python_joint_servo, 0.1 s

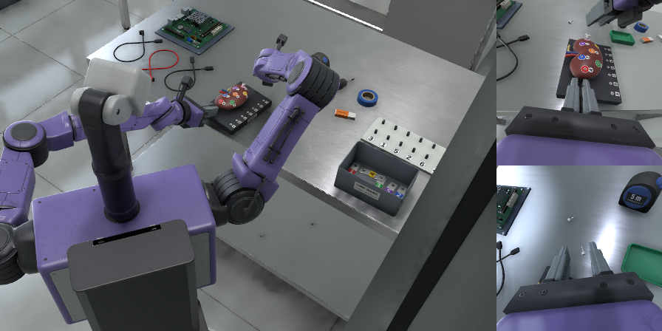R joints 163 39 -13 104 -90 -22 -98, 580 -517 864, 65 -28 -70, -46 -88 -8, 38. L joints 91 -7 82 78 43 35 40, 499 -306 840, 41 -77 -49, -88 -47 0, 8. Torso joints 570. Camera -596 -8 1913, 61 -24 -76, -32 -95 4
right.servo_j([2.853, 0.686, -0.229, 1.821, -1.577, -0.386, -1.716])
right.gripper.move(0.038)
left.servo_j([1.594, -0.126, 1.427, 1.356, 0.751, 0.614, 0.689])
left.gripper.move(0.008)
torso.move(0.570)

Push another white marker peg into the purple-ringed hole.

right.servo_j([2.845, 0.780, -0.221, 1.841, -1.983, -0.391, -1.519])
left.servo_j([1.594, -0.132, 1.423, 1.347, 0.764, 0.614, 0.681])
left.gripper.move(0.009)
